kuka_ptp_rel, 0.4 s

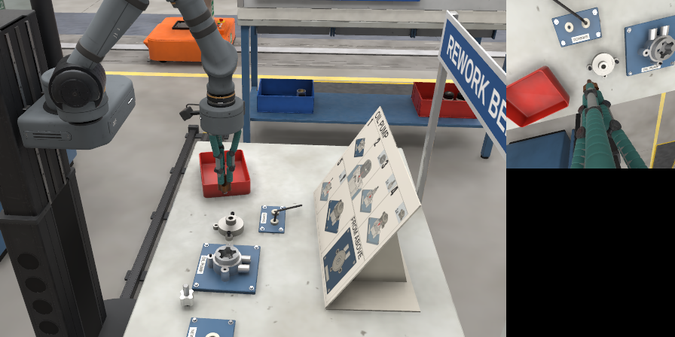R joints 60 -74 30 126 -9 28 -22, 430 -66 122, 0 -1 -100, 50 -87 1, 11. Torso joints 867. Camera 600 -1120 794, -8 85 -52, 100 9 -1

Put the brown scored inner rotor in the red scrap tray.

PTP_REL {A1 -9.54, A2 -7.75, A3 -0.01, A4 0.03, A5 0.18, A6 0.01, A7 17.12}
GRIP(0.0)
